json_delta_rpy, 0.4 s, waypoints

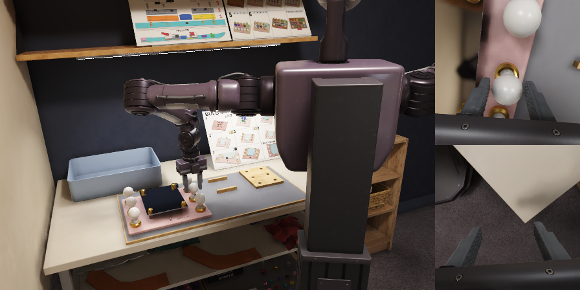R 462 -217 921, 0 0 -100, 99 -14 0, 69. L 292 451 859, 0 0 -100, 56 -83 0, 46. Base. Camera -868 169 1459, 93 14 -34, 14 -99 -4

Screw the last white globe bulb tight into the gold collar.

{"right": {"position": {"x": 0.0, "y": -0.6, "z": -0.1}, "rotation": {"roll": 0.3, "pitch": 0.1, "yaw": 0.2}}, "left": {"position": {"x": -0.1, "y": 0.1, "z": 0.4}, "rotation": {"roll": -0.1, "pitch": 0.1, "yaw": 54.9}}, "base": {"forward": 0.1, "left": 0.0, "turn_left": 0.0}}
